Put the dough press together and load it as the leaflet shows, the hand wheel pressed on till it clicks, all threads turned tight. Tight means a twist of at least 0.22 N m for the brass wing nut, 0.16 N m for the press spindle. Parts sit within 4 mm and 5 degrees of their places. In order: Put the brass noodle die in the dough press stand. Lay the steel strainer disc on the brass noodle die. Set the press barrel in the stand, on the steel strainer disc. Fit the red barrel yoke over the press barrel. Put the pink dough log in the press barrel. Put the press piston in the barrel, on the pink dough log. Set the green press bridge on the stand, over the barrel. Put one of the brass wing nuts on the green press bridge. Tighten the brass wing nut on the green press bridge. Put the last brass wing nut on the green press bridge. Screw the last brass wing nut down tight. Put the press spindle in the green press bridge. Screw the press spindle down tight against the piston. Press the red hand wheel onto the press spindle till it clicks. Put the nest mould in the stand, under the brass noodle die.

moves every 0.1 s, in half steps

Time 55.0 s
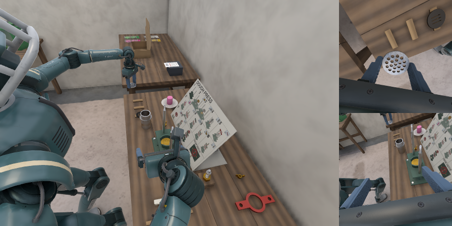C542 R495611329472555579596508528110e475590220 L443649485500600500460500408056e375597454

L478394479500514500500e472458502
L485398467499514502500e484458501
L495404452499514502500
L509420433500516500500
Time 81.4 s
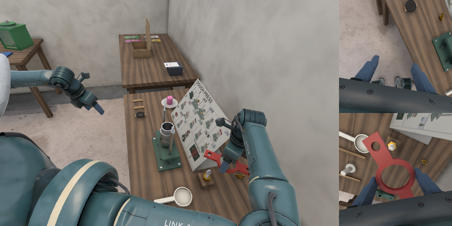C542 R558631331501600500567500574079e537571259 L420630394520594528591493459070e335588376

R427418527502534501500
R425424533502534501500
R423430542500534500500e500478533
R420442553500536503500e494458548
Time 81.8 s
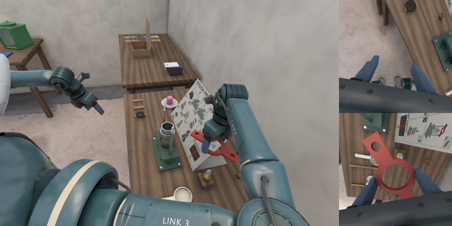C542 R542616339501600499583500555079e537567263 L420630394520594529591493459070e335588376

R420450560500536503500
R420462570502536501500
R421472575502534501500
R423484582502534501500
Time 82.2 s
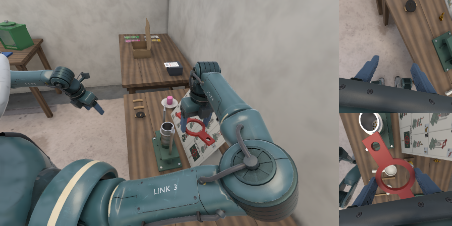C542 R526609353500600499595500532079e531552276 L420630394520594529591493459070e335588376

R425490586502534501500
R428496589502534501500
R429498587502532501500e466482592
R434498581502530501500e482508584
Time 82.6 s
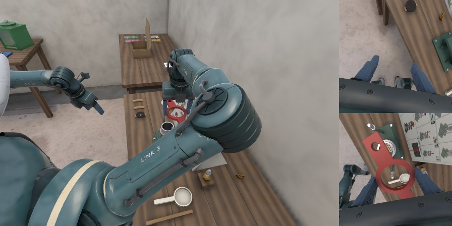C542 R510609371500600499600500509079e522543295 L420630394520594529591493459070e335588376

R443500572502526501500e491522576
R467508548502518501500e498522549
R487516520e506518522
R498512506
